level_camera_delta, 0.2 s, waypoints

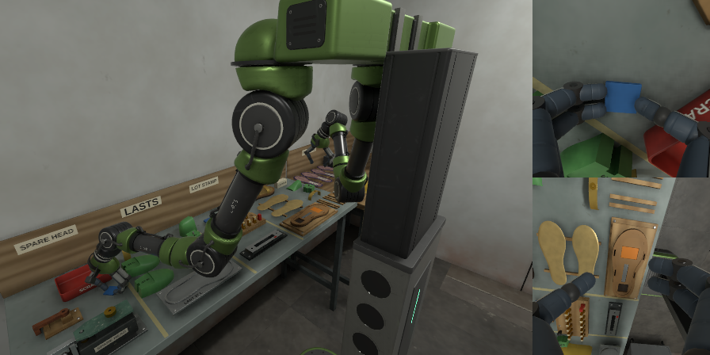R 253 433 1240, 0 100 0, 86 0 -51, 56, tips 0 -37 135, 12 37 136, -12 36 136. L -537 682 689, 0 100 0, -100 0 9, 28, tips 0 22 129, 12 -22 131, -12 -23 131. Base. Camera 1504, -1 37 93, 100 2 0

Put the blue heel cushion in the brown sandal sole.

R500500500500500500499t500500500i500500500m500500500 L501496500500500500494t500497499i500503499m500503499 B500500500
